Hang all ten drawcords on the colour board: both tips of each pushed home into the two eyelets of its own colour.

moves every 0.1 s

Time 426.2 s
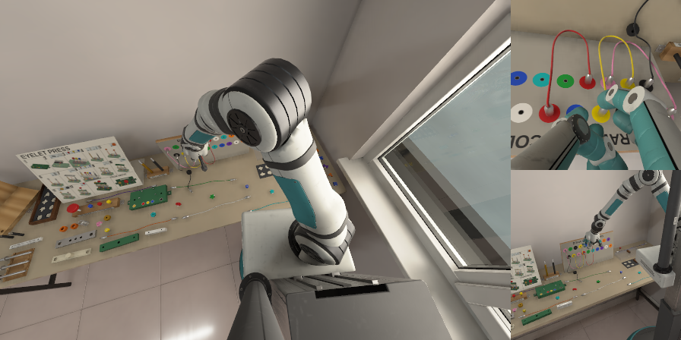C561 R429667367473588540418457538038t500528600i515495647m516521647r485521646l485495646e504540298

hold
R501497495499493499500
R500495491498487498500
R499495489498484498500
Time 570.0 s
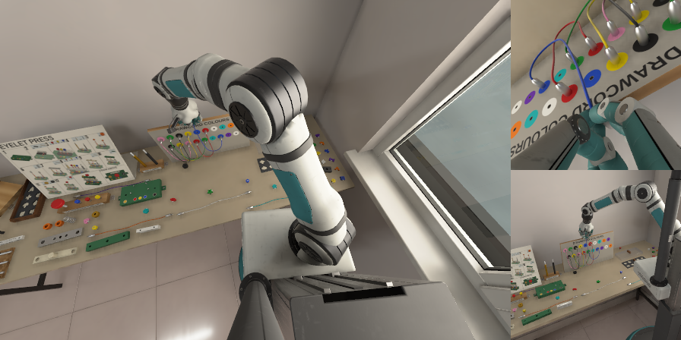C561 R429639386492595529473470592034t500528600i502501641m511522648r488519648l491501644e505543303

R506491481505500502500
R509494472508500502500m503489497r499496498
R509505469510500503500r497496498
R508517472509500503500m503494499r497498499
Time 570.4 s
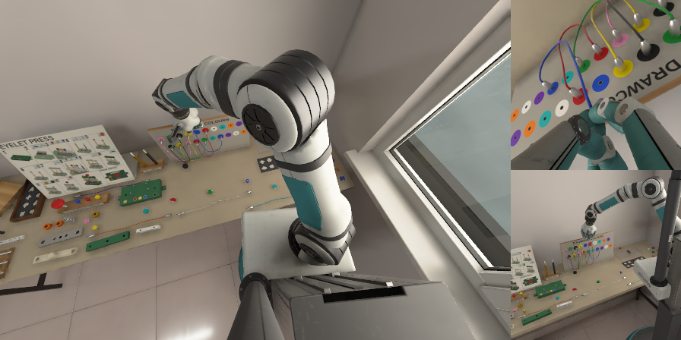C561 R431638376489591539475459588028t500528600i501501641m512515646r489516647l491501644e511536294

R505527485505500501500m500501500
R501534497502500500500
R500534504
R500529504
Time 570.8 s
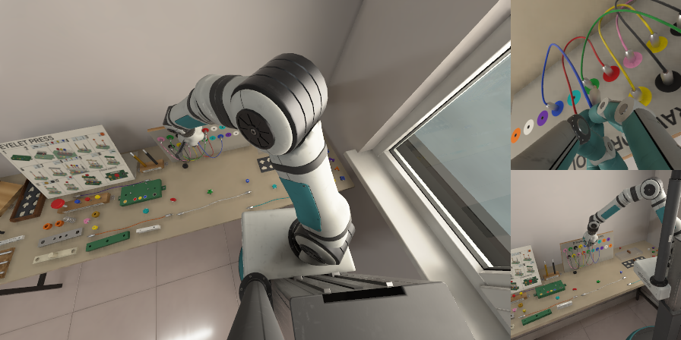C561 R432652373488589544475455585029t500528600i501501641m512516646r488516646l491501644e508538295

R500518506
R499509509
R500502507
hold
